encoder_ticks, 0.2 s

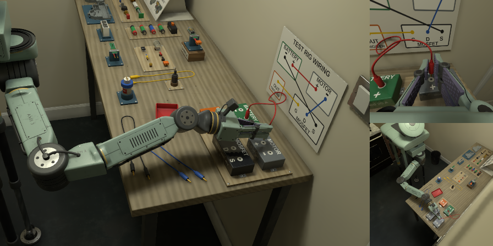R joints 84 79 -82 100 -148 30 48, 891 -327 99, 97 -14 -18, -14 -99 0, 10. Torso joints 615. Base. Camera 357 -1057 811, 28 72 -64, 95 -29 9
3001,2946,1116,3183,367,2390,2595,10,615,0,0,2048

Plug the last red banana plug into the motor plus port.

3002,2923,1117,3184,338,2384,2591,0,615,0,0,2048
